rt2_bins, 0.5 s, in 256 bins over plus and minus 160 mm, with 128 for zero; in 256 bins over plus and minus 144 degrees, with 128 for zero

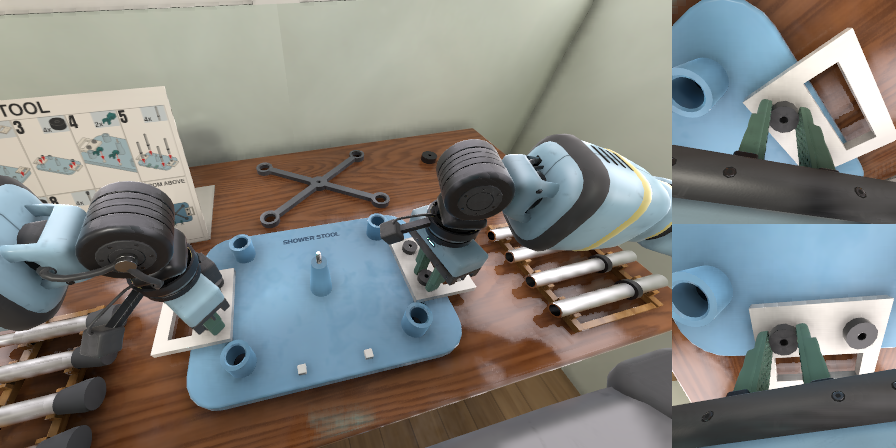R 433 -229 51, 0 -1 -100, 99 13 0, 25. L 443 132 50, -1 0 -100, 76 65 0, 25. Base. Camera 237 -19 448, 66 -16 -74, -24 -97 0

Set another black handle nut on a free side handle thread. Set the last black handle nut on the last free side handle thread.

0 128 128 128 128 128 120 255 128 128 128 128 128 117 255 128 128 128
